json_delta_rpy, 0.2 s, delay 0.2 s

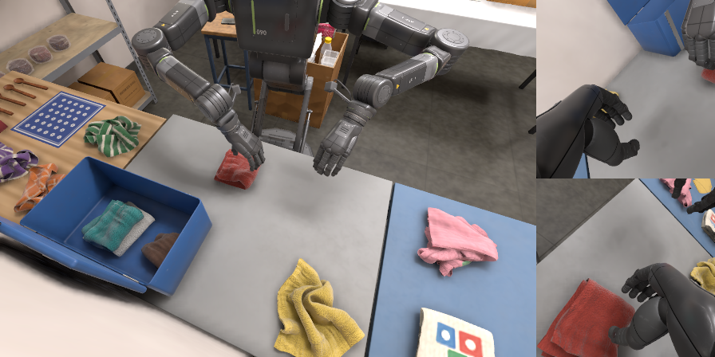R 501 17 877, -2 -21 -98, 8 97 -21, 54, tips 15 12 124, 21 81 125, 4 81 125, -13 81 122, -28 83 110. L 520 258 942, 19 -9 -98, -89 41 -21, 30, tips 15 -24 124, 21 -69 125, 4 -70 125, -12 -70 122, -28 -71 110. Base. Camera 965 214 1514, -53 -14 -84, -25 97 0

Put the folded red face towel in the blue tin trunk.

{"right": {"position": {"x": -1.0, "y": 4.7, "z": -16.5}, "rotation": {"roll": 1.2, "pitch": 0.0, "yaw": 0.0}}, "left": {"grip": 0.32}}
